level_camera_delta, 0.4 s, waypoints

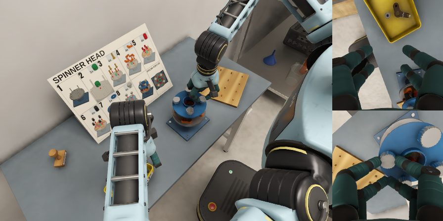R 97 577 461, -2 100 8, -98 0 -22, 17, tips 18 -16 129, 19 17 131, -19 5 126, -19 -4 126. L -90 564 223, 0 100 0, -50 0 86, 46, tips 19 31 131, 19 -31 131, -19 -32 131, -19 31 131. Base. Camera 739, -4 82 56, 100 5 0

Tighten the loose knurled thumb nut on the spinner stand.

R519500494500634499485t501536474i500448449m500462461r500538461 L500500500500500500499t500500500i500500500m500500500r500500500 B500500500
